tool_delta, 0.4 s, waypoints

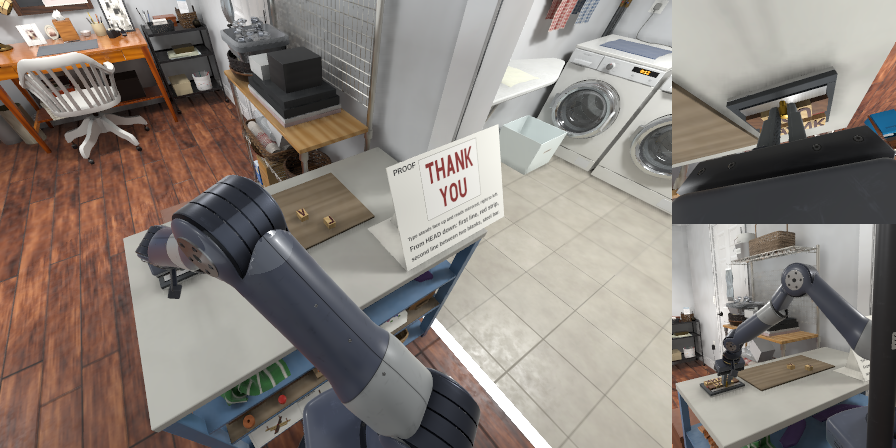R -404 642 448, -27 87 41, -85 -1 -53, 13. Base. Head -12 47. Camera 687, 0 73 68, 100 0 0

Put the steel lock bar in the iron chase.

R501500502500500500531 B500500500 E501500
